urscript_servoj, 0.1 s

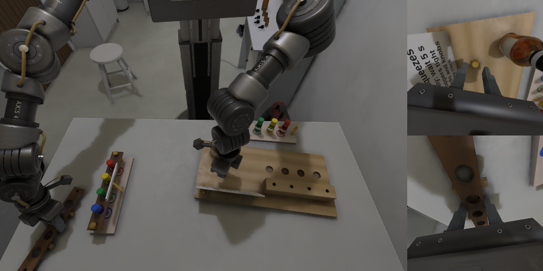R joints 72 30 -122 29 -37 13 130, 684 -529 21, 32 -13 -94, 38 92 0, 39. L joints 84 -8 -123 56 -59 12 -144, 574 18 65, 0 0 -100, -83 56 0, 33. Torso joints 789. Base. Camera 819 -66 666, -54 4 -84, 10 100 -1
servoj([1.2645, 0.5314, -2.1219, 0.5137, -0.6454, 0.2222, 2.2633]) # right
rq_move(165) # right
servoj([1.4661, -0.1421, -2.1450, 0.9820, -1.0366, 0.2091, -2.5209]) # left
rq_move(178) # left
set_torso([0.789])
set_base([0.000, 0.000, 0.0000])

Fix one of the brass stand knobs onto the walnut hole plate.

rq_move(255) # right
servoj([1.4623, -0.1425, -2.1471, 0.9786, -1.0339, 0.2082, -2.5225]) # left
set_base([0.000, 0.000, -0.0004])
